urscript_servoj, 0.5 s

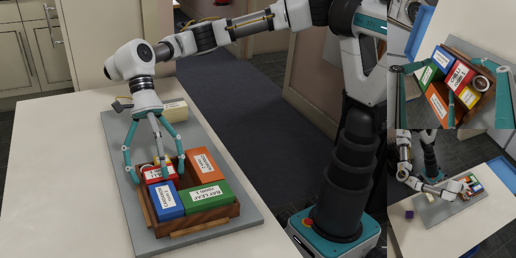R joints 72 37 -62 71 -79 71 -55, 682 -36 88, 11 65 -75, -14 -74 -66, 112, tips 0 -62 199, 55 32 200, -54 31 200. Torso joints 293. Base. Camera 920 570 645, -40 -73 -55, -88 48 -1
servoj([1.2561, 0.6486, -1.0905, 1.2476, -1.3763, 1.2367, -0.9574])
rq_move(91)
set_thumb([0.000, -0.062, 0.199])
set_index([0.055, 0.032, 0.200])
set_middle([-0.054, 0.031, 0.200])
set_torso([0.293])
set_base([0.000, 0.000, 0.0000])

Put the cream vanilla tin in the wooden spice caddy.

servoj([1.2992, 0.7055, -1.0802, 1.3143, -1.3701, 1.2919, -0.9103])
rq_move(69)
set_thumb([0.000, -0.070, 0.199])
set_index([0.061, 0.035, 0.200])
set_middle([-0.061, 0.035, 0.200])
set_base([0.000, 0.000, 0.0001])
